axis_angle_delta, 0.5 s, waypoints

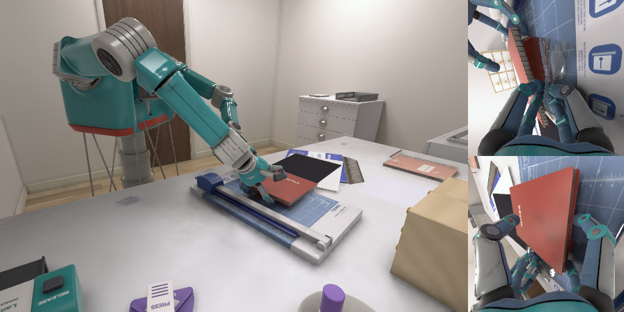R 607 -237 62, 37 62 -69, -86 -6 -51, 100, tips 0 -57 123, 57 0 123, 0 57 123, -57 0 123. L 563 -122 33, 58 -62 -53, -78 -21 -60, 1, tips 0 5 123, 8 0 124, 0 -9 126, -5 0 123. Camera 656 -879 376, -21 92 -34, 97 23 1

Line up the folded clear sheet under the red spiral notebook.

right position: -0.8 -1.4 0.7; gripper: 10.0; thumb: 0.0 0.0 0.0; index: -0.1 0.0 0.0; middle: 0.0 0.0 0.0; ring: 0.0 0.0 0.0
left position: 0.1 0.1 -0.1; rotation: -0.12 0.69 0.71 0.3; gripper: 0.0; thumb: 0.0 -3.4 -3.3; index: -4.4 0.0 -5.2; middle: 0.0 4.6 -5.9; ring: 4.1 0.0 -5.3
